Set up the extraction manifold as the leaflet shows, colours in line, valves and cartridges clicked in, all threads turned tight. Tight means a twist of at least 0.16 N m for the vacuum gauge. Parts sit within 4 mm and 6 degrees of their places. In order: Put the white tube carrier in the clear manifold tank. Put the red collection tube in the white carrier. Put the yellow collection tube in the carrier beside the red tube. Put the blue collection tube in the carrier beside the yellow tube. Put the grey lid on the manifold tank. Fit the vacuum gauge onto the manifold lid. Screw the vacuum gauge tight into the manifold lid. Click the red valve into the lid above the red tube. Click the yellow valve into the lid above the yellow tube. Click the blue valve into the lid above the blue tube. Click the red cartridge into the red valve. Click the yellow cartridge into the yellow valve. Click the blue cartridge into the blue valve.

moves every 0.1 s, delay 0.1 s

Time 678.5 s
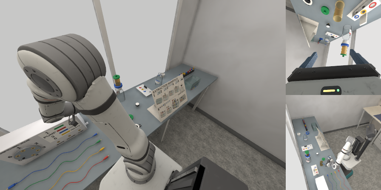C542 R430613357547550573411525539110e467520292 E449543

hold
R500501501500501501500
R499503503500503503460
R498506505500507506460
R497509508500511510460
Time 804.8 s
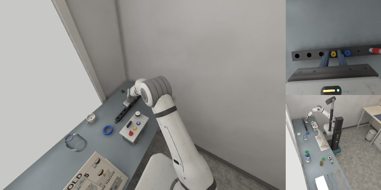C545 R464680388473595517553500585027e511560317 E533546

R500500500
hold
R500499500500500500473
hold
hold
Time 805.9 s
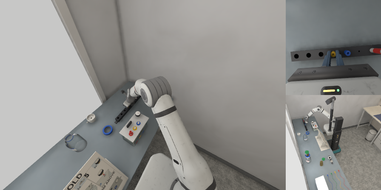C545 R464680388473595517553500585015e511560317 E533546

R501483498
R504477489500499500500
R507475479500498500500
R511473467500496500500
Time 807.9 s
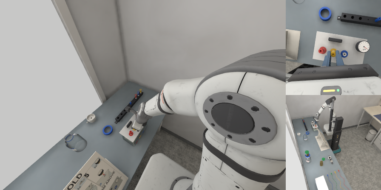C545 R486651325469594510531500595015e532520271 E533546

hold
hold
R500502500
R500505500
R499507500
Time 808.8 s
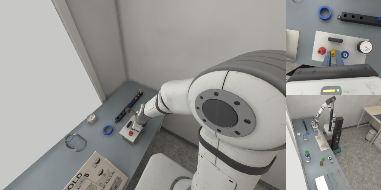C545 R486654326468594511532500595015e530521274 E533546

R500514500
R500512500
hold
R500509500
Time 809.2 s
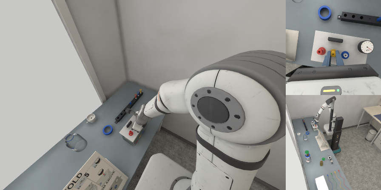C545 R486655326468594511532500595015e530522275 E533546

R500505500
R500501500
R500498500
R500497500
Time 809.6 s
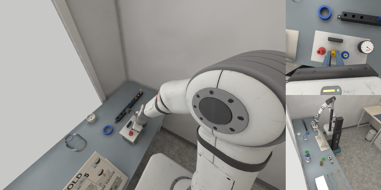C545 R486655325469594511532500595015e530521274 E533546

hold
hold
R500498500
hold
hold
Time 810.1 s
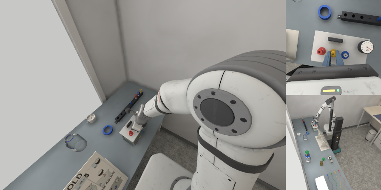C545 R486654325469595510532500595015e530521274 E533546

R500500500
R500501500500500500510
R500501500500500500508
hold
hold
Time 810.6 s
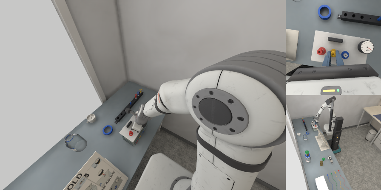C545 R486655325469595510532500595020e530521274 E533546

hold
hold
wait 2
R501492499
R501483500
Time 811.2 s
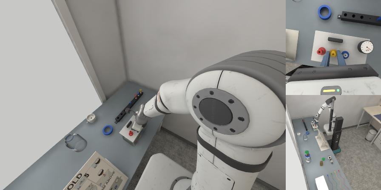C545 R486653325469595510532500595023e531521273 E533546

R500479503
R498482510500501500500
R494488525500503500500
R491495539500504500504
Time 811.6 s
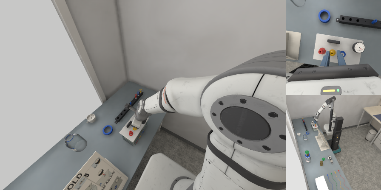C545 R485646331469594511533500594023e533520271 E533546

R490501549500504500500
R489506553500505500500
R489511553500505500500
R489515552500505500500
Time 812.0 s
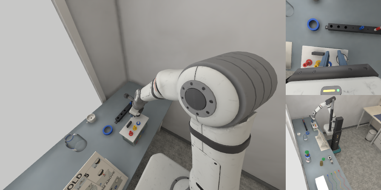C545 R480648352470595513539500592027e527527285 E533546

R489518551501505500500
R489520550501505500500
R489522549500505500500
R489522550500505500500
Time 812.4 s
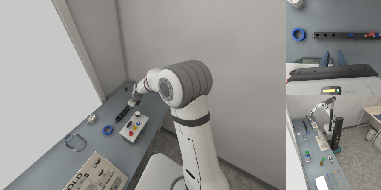C545 R475657373471595514546500589027e522539301 E533546

R489522550501505500500
R490522547501504500500
R491522540501504501500
R493520531501503501500
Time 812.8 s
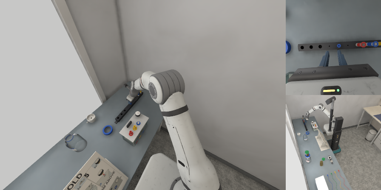C545 R471667393472595516551500586027e517554315 E533546

R496517517
R499514506
R500508500
hold
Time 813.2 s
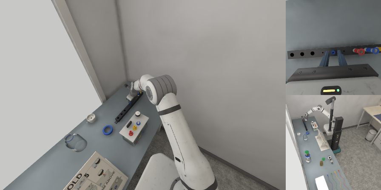C545 R470673397472594517553500585027e516560319 E533546

R499500500
hold
R500500500
hold
hold
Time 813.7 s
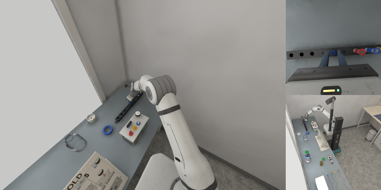C545 R470673397472594517553500585027e516560319 E533546

hold
R500507499
R500515499500501499500
R499518499
R499515500
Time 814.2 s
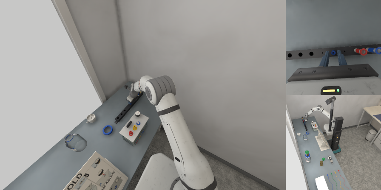C545 R470677397473595517553500585027e515563320 E533546

R500508500
hold
hold
R500500500500500500473
hold
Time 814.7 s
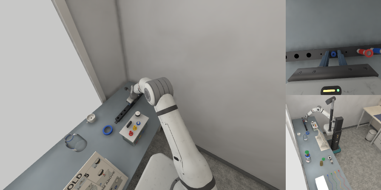C545 R470680397473595518553500585027e515564321 E533546

hold
hold
hold
hold
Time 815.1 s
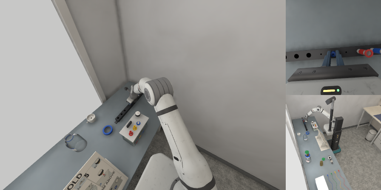C545 R470680397473595518553500585015e515564321 E533546

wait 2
R501492500
R501483499
R502476495
R503473489
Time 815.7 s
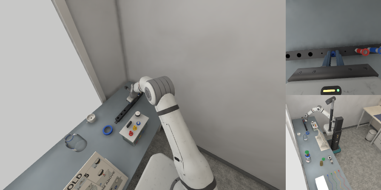C545 R470674396473595518553499585015e516560319 E533546

R508471477
R512470466
R514469460
R514470459499500500500
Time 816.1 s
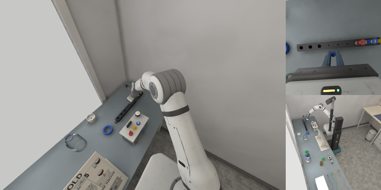C545 R475661384473594518553499585015e520545308 E533546

R514471458
R514471458
R515472457
R515474456
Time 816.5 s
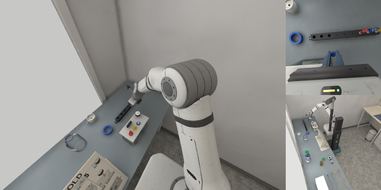C545 R481649366473595518553500584015e526531292 E533546

R515479455
R516485453
R516495453500501500500
R516504455
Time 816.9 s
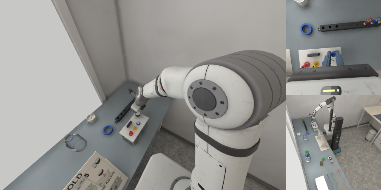C545 R488643347473594518554499584015e533521276 E533546

R512513464
R509518474
R505518486
R502514495
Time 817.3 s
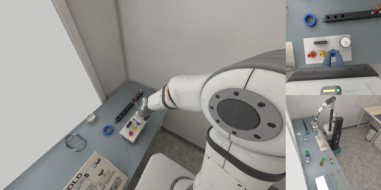C545 R492649335473595518554499584015e534520272 E533546

R500508500
R499504501
hold
hold
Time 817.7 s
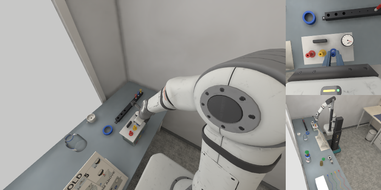C545 R492651335473595518554499584015e533521274 E533546

R500499500
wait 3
R500502500
R499505500
R499507500
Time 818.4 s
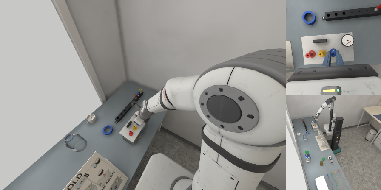C545 R492652335473595518554499584015e533521275 E533546

R500507500
R501508500
R500511500499500500500
R500513500
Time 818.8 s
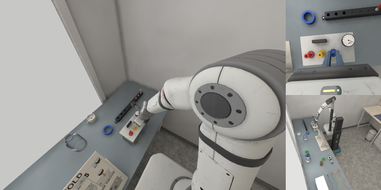C545 R491654335472594518554500584015e532522277 E533546

R500513500
R500511500
hold
R500508500
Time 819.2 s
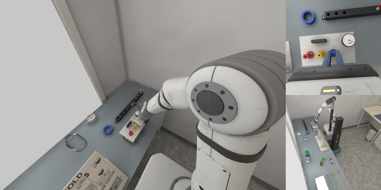C545 R491655335472594518554500584015e531522278 E533546

R500504500
R500500500
R500497500
R500496500
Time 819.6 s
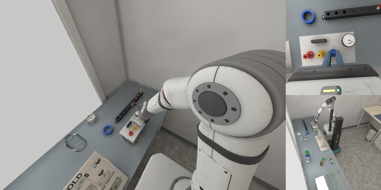C545 R492654335473595518554500584015e532522276 E533546

R500496500
hold
hold
hold
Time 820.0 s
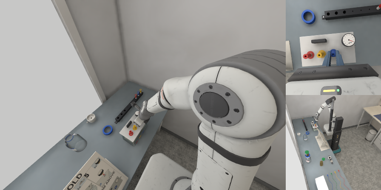C545 R492654335473595517554500584015e532522276 E533546

R500500500
R500501500500500500510
R500501500500500500508
hold
hold
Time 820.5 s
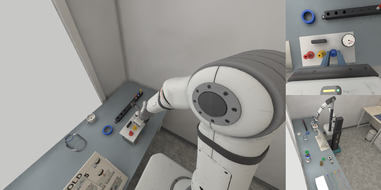C545 R492654335473595518554500584025e532522277 E533546

hold
hold
R500492499
R500484500
R500480503
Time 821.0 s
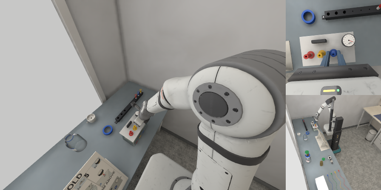C545 R492652335473595517554500584023e533521274 E533546

R500482509
R497488524
R495494538501500501500
R494499548
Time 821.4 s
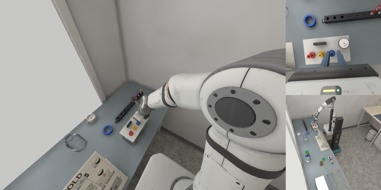C545 R490646342473595518554500584023e533521276 E533546

R494501551501500501508
R494504552
R494507552501499501500
R493510552
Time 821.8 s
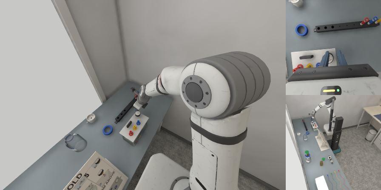C545 R488647363471594518554500584031e530529291 E533546

R493512551501500501500
R493513551
R494514551501500501500
R494514551
